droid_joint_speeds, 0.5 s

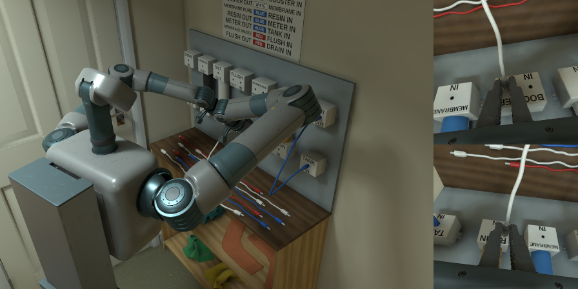R joints 115 22 -117 113 -113 79 -66, 678 -122 256, 60 -21 -77, 32 95 -1, 15. L joints 102 26 -109 93 -116 53 -116, 796 70 220, 61 -18 -77, 29 96 0, 15. Torso joints 708. Base. Camera -459 -746 1042, 69 50 -52, 58 -81 -2

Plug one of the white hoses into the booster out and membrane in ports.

[0.00, 0.00, 0.00, -0.01, 0.00, 0.00, 0.00, 1.00, -0.01, -0.01, 0.01, -0.05, 0.00, -0.03, -0.03, 1.00, 0.000, 0.000, 0.000, 0.000]
